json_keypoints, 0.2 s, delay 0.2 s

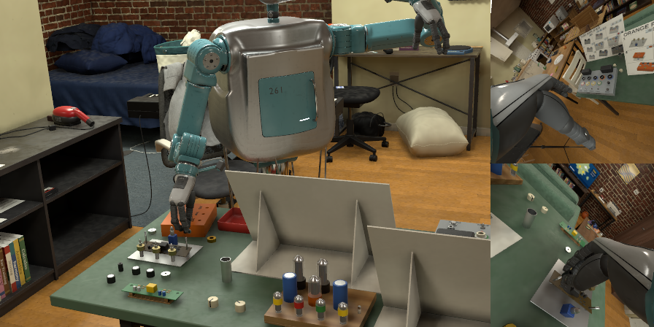R 372 -457 91, 0 0 -100, 67 -74 0, 5, tips 15 35 124, 23 55 126, 6 54 125. L 415 315 493, 0 0 -100, -100 0 0, 96, tips 15 12 123, 21 -106 124, 4 -106 125. Base. Camera 1996 -953 807, -88 37 -31, 41 91 -6
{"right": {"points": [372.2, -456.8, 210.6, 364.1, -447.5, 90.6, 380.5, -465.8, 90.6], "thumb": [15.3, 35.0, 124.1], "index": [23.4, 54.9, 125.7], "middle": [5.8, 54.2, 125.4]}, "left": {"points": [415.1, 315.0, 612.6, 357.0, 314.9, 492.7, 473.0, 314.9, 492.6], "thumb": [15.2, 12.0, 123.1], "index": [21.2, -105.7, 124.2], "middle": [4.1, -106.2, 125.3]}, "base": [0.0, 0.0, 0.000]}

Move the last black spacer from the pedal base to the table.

{"right": {"points": [376.1, -400.3, 223.2, 369.6, -392.7, 103.2, 382.9, -407.6, 103.2], "thumb": [14.3, 40.0, 122.1], "index": [23.4, 52.9, 124.7], "middle": [6.2, 52.1, 124.1]}, "base": [0.1, 0.0, 0.000]}
